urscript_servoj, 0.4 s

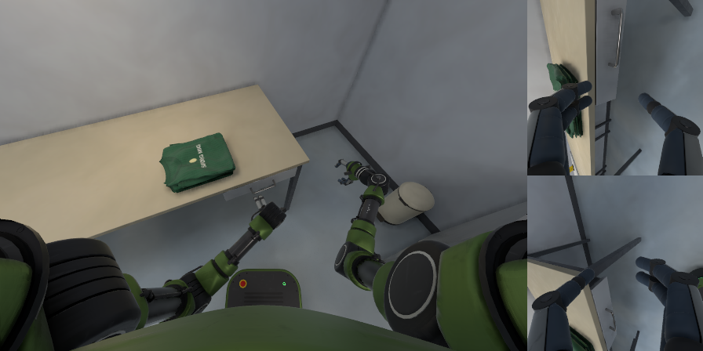R joints 32 11 80 -115 56 -74, 628 -395 847, 46 18 -87, -81 -32 -50, 58, tips 0 -38 145, 12 37 147, -12 37 146. L joints -46 -5 103 -9 -94 67, 445 17 836, 71 29 -64, -59 -25 -77, 65, tips 0 42 146, 12 -40 147, -12 -40 147. Torso joints 655. Base. Head 0 57. Camera 102 -1 1647, 54 0 -84, 0 -100 0
servoj([0.5503, 0.1958, 1.3968, -2.0129, 0.9814, -1.2984]) # right
rq_move(138) # right
set_thumb([0.000, -0.038, 0.145]) # right
set_index([0.012, 0.037, 0.147]) # right
set_middle([-0.012, 0.037, 0.146]) # right
servoj([-0.7948, -0.0792, 1.7977, -0.1653, -1.6458, 1.1701]) # left
rq_move(123) # left
set_thumb([0.000, 0.042, 0.146]) # left
set_index([0.012, -0.040, 0.147]) # left
set_middle([-0.012, -0.040, 0.147]) # left
set_torso([0.655])
set_base([0.000, 0.000, 0.0000])
set_head([0.0013, 1.0018])

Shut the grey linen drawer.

servoj([-0.8305, -0.1346, 1.9224, -0.1714, -1.7216, 1.1946]) # left
rq_move(97) # left
set_thumb([0.000, 0.048, 0.146]) # left
set_index([0.012, -0.047, 0.147]) # left
set_middle([-0.012, -0.047, 0.147]) # left
set_head([-0.0012, 1.0033])
